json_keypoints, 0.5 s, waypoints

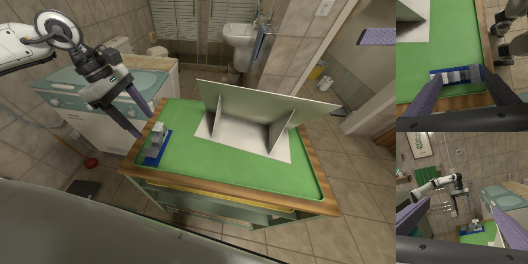R 436 -206 448, -3 100 -7, 94 1 -34, 128. L 388 271 182, 2 -34 -94, -100 -6 0, 80. Base. Head 15 50. Camera 144 20 497, 62 17 -77, 26 -97 0
{"right": {"points": [439.7, -326.1, 456.2, 366.1, -207.0, 472.7, 505.4, -205.9, 422.8]}, "left": {"points": [385.1, 312.2, 294.5, 338.0, 267.9, 181.7, 437.9, 274.2, 182.0]}, "base": [0.0, 0.0, 0.000], "head": [0.262, 0.874]}

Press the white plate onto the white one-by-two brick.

{"done": true}
